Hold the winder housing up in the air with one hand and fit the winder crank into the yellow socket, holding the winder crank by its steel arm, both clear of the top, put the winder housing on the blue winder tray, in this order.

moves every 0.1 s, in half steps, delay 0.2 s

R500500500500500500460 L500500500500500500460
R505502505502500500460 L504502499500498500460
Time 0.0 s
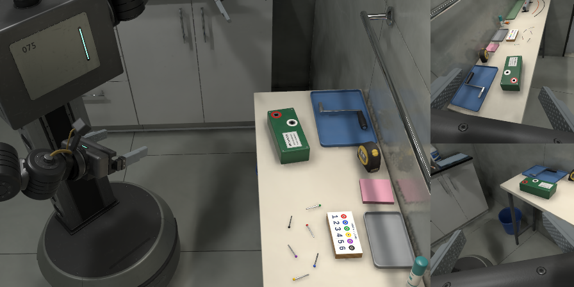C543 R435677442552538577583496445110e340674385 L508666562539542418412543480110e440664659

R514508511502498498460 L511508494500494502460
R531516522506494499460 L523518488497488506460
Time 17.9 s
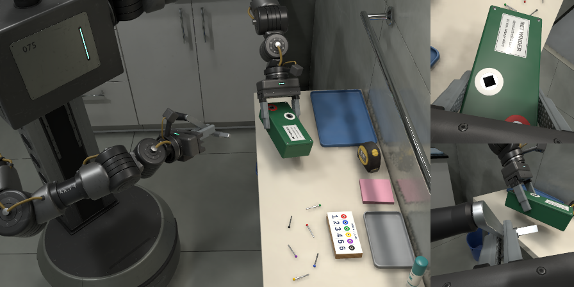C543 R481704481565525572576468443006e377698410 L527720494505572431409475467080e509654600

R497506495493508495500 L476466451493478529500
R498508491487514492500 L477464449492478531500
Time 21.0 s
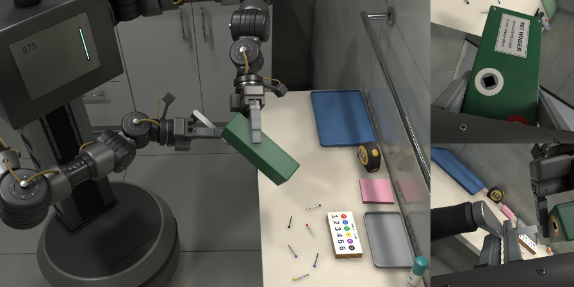C543 R489702471598518507519419445006e385685409 L505689444501556417519419445080e515648563

R500494498e503488496
R501488494e505478495
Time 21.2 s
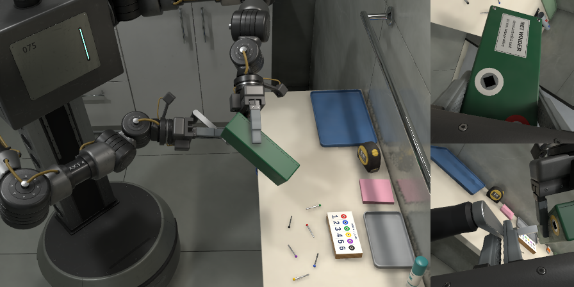C543 R489702472598518507519419445006e385685409 L505689444501556417519419445080e515648563

R504482489e504466491
R503478486e502462488
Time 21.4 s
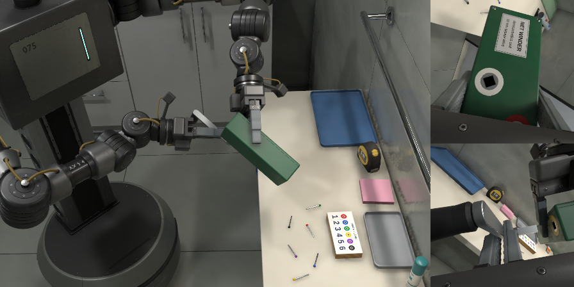C543 R489702471598518507519419445006e385684409 L505689444501556417519419445080e515648563

R503478486e502470490
R502482490e501482494
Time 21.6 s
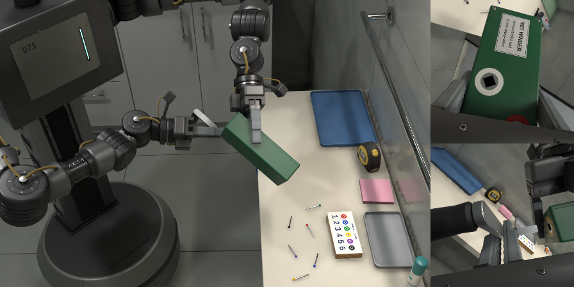C543 R490700470598518507519419445006e386681408 L505689444501556417519419445080e515648563

R502484490e499490496
R501486492e499490496
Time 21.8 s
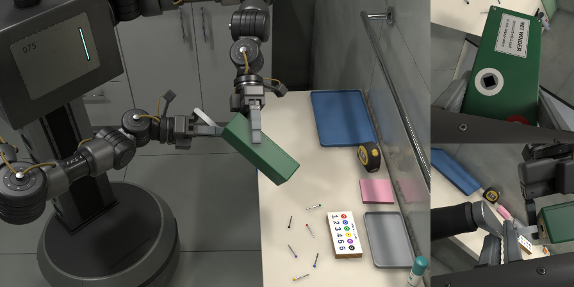C543 R490698469598518507519419445006e386678407 L505689444501556417519419445080e515648563

R499490494e500492498
R499492496e500494498
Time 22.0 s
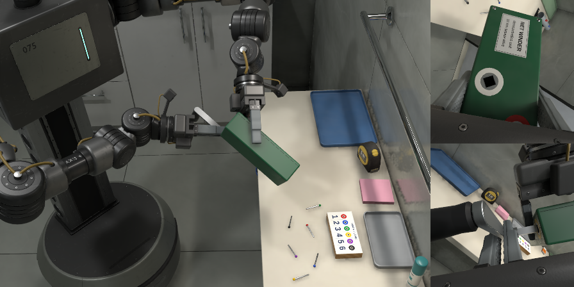C543 R491697468598518507519419445006e386676407 L505688444501556417519418445080e515648563

R501492496
hold
